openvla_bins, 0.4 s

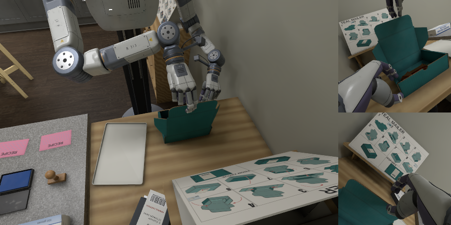R 59 -28 599, 7 78 62, 30 58 -76, 36, tips 15 21 125, 24 72 125, 7 72 125, -10 41 66, -21 39 59. L 162 -56 875, -33 83 45, -6 -49 87, 40, tips 15 -19 125, 24 -74 126, 6 -74 125, -10 -41 66, -21 -39 60. Base. Camera 747, 2 -59 -81

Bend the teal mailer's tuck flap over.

128 129 129 128 127 129 95 128 128 128 128 128 128 128 128 128 128 128 128 128 128 128 130 137 142 127 128 128 106 128 128 128 128 128 128 128 128 128 128 128 128 128 128 128 128 128 128
